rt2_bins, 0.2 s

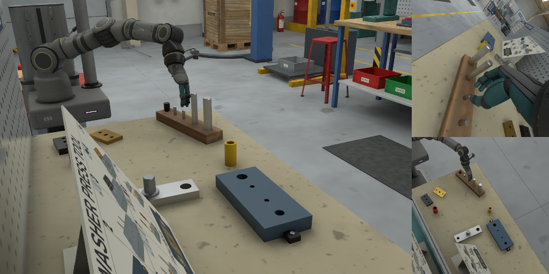R 569 347 85, 0 0 -100, 98 -21 0, 18, tips 13 25 104, 20 55 105, 5 56 104. Base. Camera 1654 -54 442, -85 37 -38, 41 91 -3

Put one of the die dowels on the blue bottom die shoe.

0 128 127 113 128 128 128 216 128 127 129 128 128 128 128 128 128 128 128 128
